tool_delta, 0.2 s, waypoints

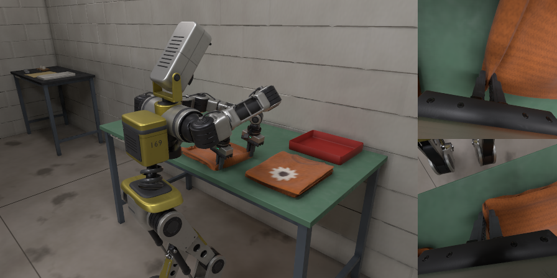R 35 686 1393, -10 99 13, -63 -17 76, 9. L 197 686 1529, -11 99 12, -69 -17 71, 10. Base. Camera 1506, -1 36 93, 100 2 0

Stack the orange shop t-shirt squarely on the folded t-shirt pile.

R501503503500500500499 L500503504500500499495 B500500500
